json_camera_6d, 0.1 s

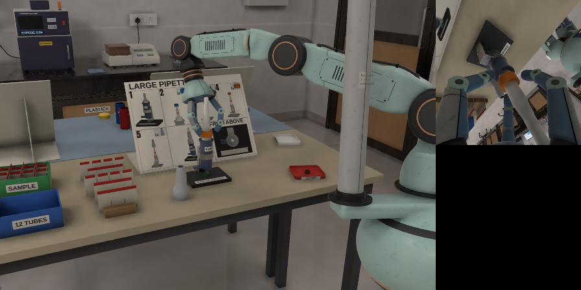R -38 -45 1269, 22 97 -7, 46 -17 -87, 52, tips 0 -34 146, 29 17 146, -29 17 146. Base. Camera 555, 1 -94 -35
{"arm": {"position": [-0.038, -0.045, 1.269], "rotation": [0.862, -0.160, 0.481, 0.456, -0.167, -0.874], "gripper": 0.052, "thumb": [0.000, -0.034, 0.146], "index": [0.029, 0.017, 0.146], "middle": [-0.029, 0.017, 0.146]}, "base": [0.000, 0.000, 0.000]}

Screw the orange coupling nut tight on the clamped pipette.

{"arm": {"position": [-0.037, -0.043, 1.270], "rotation": [0.856, -0.167, 0.489, 0.465, -0.163, -0.870], "gripper": 0.052, "thumb": [0.000, -0.034, 0.146], "index": [0.029, 0.017, 0.146], "middle": [-0.030, 0.017, 0.146]}, "base": [0.000, 0.000, 0.000]}
